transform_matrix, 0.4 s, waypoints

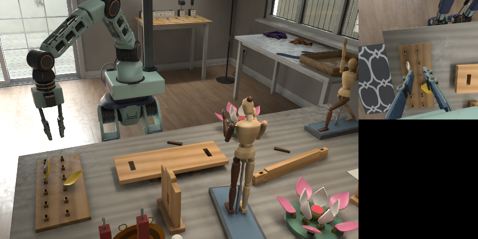R 440 -389 181, 0 1 -100, -15 99 1, 30. Base. Camera 1578 -352 790, -82 33 -46, 37 93 2
matrix: -0.988 -0.153 -0.003 0.440 -0.153 0.988 0.013 -0.389 0.001 0.013 -1.000 0.181; gripper: 0.030
base: 0.000 0.000 0.000

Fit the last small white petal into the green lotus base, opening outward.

matrix: -1.000 0.014 0.004 0.442 0.014 1.000 0.005 -0.428 -0.004 0.005 -1.000 0.146
